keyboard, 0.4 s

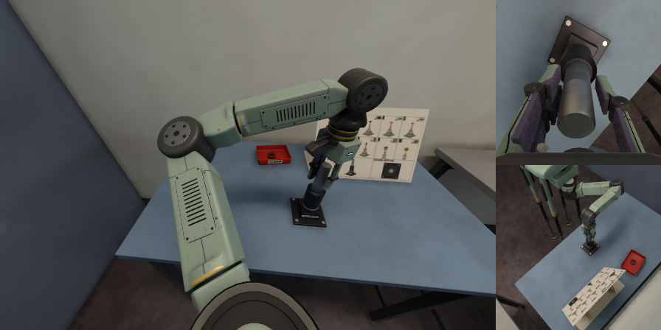R 215 349 337, 0 100 0, 37 0 -93, 40. Base. Camera 1329, 0 66 75, 100 0 0

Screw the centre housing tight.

> r4 q31
